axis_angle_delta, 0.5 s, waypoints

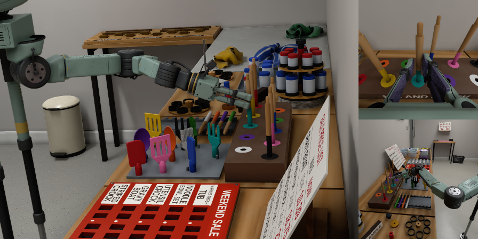R 932 -153 140, 94 -11 -33, -11 -99 0, 20. Base. Camera 948 -1878 655, -12 94 -31, 99 10 -8

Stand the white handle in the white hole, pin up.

position: -7.3 1.3 0.7; rotation: 0.84 0.49 -0.21 32.9
